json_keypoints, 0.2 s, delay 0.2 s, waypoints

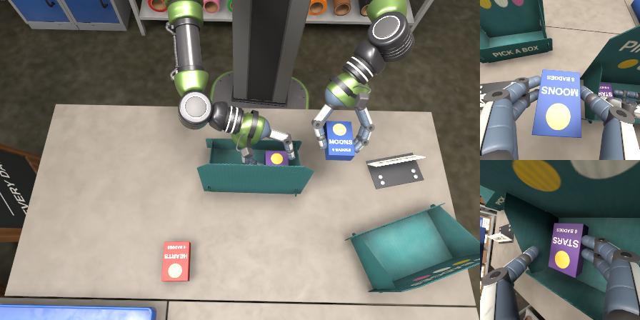R 481 52 853, 30 61 -74, 32 -79 -52, 65, tips 0 -41 145, 12 41 146, -12 41 146. L 454 186 935, 71 6 -70, 9 -100 0, 53, tips 0 35 145, 12 -35 146, -12 -35 146. Base. Camera 787 -6 1596, -37 -3 -93, -11 99 1
{"right": {"points": [444.3, -21.1, 941.0, 467.3, 85.3, 874.9, 494.1, 17.9, 830.5], "thumb": [0.0, -41.3, 145.2], "index": [11.5, 40.6, 146.5], "middle": [-11.5, 41.1, 146.3]}, "left": {"points": [368.4, 178.4, 1018.3, 457.3, 149.6, 934.6, 450.9, 222.4, 934.7], "thumb": [0.0, 35.0, 145.0], "index": [11.5, -35.3, 146.3], "middle": [-11.5, -35.2, 146.3]}, "base": [0.0, 0.0, 0.000]}

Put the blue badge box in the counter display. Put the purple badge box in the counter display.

{"right": {"points": [426.0, -60.3, 992.8, 457.2, 52.1, 926.8, 495.5, -50.5, 878.6], "thumb": [0.0, -58.8, 145.2], "index": [11.5, 58.0, 146.5], "middle": [-11.5, 57.7, 146.4]}, "left": {"points": [366.7, 177.6, 1017.9, 455.5, 156.5, 934.7, 450.1, 214.6, 934.7], "thumb": [0.0, 26.9, 144.0], "index": [11.5, -28.1, 145.3], "middle": [-11.5, -27.1, 145.3]}, "base": [0.3, 0.0, 0.000]}
